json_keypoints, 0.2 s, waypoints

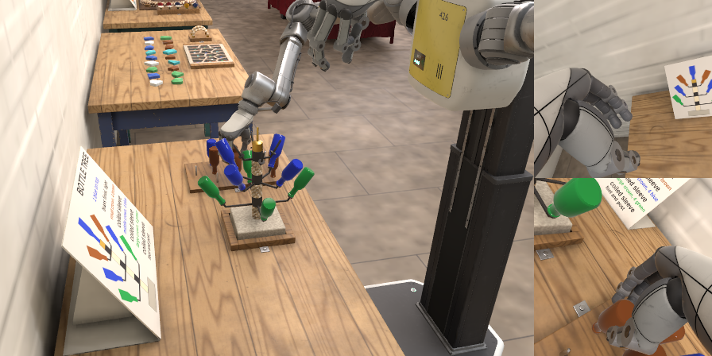R 584 -257 851, 0 0 -100, 87 50 0, 28, tips 14 26 134, 26 69 136, 7 70 136, -11 43 71. L 529 383 1345, 7 -16 -99, -91 -42 0, 39, tips 14 -23 134, 26 -78 136, 7 -78 136, -11 -43 71. Base. Camera 825 1168 1577, -20 -85 -48, -97 22 1
{"right": {"points": [584.6, -256.6, 970.6, 563.8, -268.6, 850.7, 605.0, -244.7, 850.6], "thumb": [14.5, 25.8, 134.4], "index": [25.7, 69.1, 136.0], "middle": [6.7, 70.2, 135.6], "ring": [-10.6, 43.5, 70.8]}, "left": {"points": [520.0, 401.2, 1463.6, 501.9, 370.0, 1345.4, 555.5, 395.0, 1345.4], "thumb": [14.0, -22.9, 134.3], "index": [26.0, -78.4, 135.9], "middle": [6.9, -78.1, 135.5], "ring": [-11.0, -43.5, 71.0]}, "base": [0.0, 0.0, 0.000]}

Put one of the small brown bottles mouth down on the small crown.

{"right": {"points": [585.7, -255.2, 1009.4, 571.1, -263.8, 889.5, 598.3, -247.5, 889.2], "thumb": [15.5, 35.8, 132.4], "index": [24.7, 64.0, 133.9], "middle": [6.7, 67.4, 133.8], "ring": [-10.6, 43.5, 65.5]}, "left": {"points": [519.9, 401.3, 1463.7, 501.4, 369.8, 1345.5, 555.7, 395.1, 1345.4], "thumb": [13.9, -22.1, 134.2], "ring": [-11.1, -44.3, 70.6]}, "base": [-0.3, -0.7, 0.000]}
